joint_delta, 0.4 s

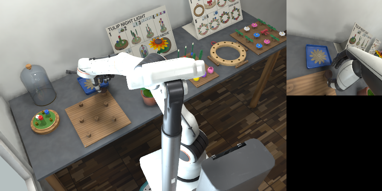R joints -29 23 98 -60 58 76, 659 208 86, 0 0 -100, 82 -57 0, 50, tips 21 31 177, 33 102 178, 9 102 178, -14 57 94, -30 55 85. Torso joints 398. Base. Camera -375 340 1153, 61 -22 -76, -40 -92 -5

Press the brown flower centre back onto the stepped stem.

R500524514481467551499t500500500i500500500m500500500r500500500l501500500 B500500500
